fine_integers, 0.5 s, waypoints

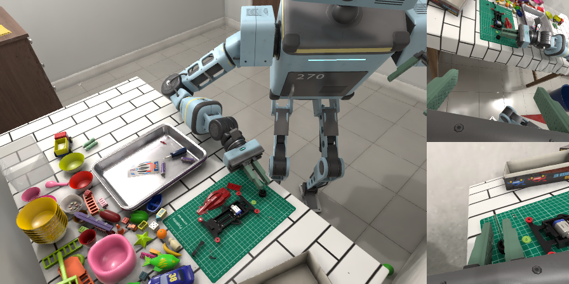R 524 -229 51, 79 56 -26, 58 -81 0, 15. L 401 124 263, 25 -75 -61, -83 -49 27, 110. Camera 1036 -285 691, -72 -10 -69, -8 99 -6
52424,-22878,5141,-21309,-6794,-16310,1500,40056,12404,26258,21249,-10267,8086,11000

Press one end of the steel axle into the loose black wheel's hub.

52822,-22562,5815,-21320,-6794,-16302,1500,40053,12406,26236,21249,-10267,8083,11000
